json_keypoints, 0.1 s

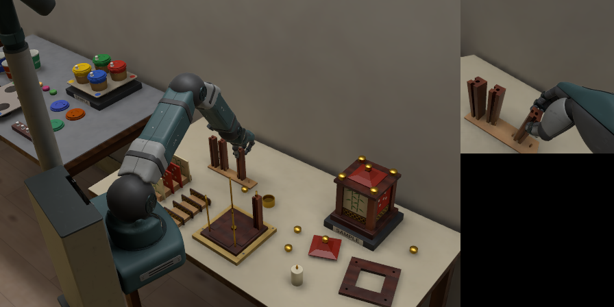R 627 389 126, -5 28 -96, 98 20 0, 20, tips 15 30 124, 24 65 125, 6 65 125. Base. Camera -295 -1039 1361, 42 69 -59, 82 -56 -7
{"arm": {"points": [633.8, 355.5, 241.2, 607.7, 385.1, 126.1, 646.9, 393.0, 126.2], "thumb": [15.2, 30.1, 124.3], "index": [23.7, 65.1, 124.9], "middle": [6.4, 65.1, 125.2]}, "base": [0.0, 0.0, 0.000]}

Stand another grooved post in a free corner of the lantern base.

{"arm": {"points": [633.4, 354.9, 259.0, 609.2, 384.8, 143.9, 644.7, 391.9, 144.0], "thumb": [15.2, 32.8, 123.7], "index": [23.6, 64.0, 124.7], "middle": [6.3, 63.7, 124.9]}}
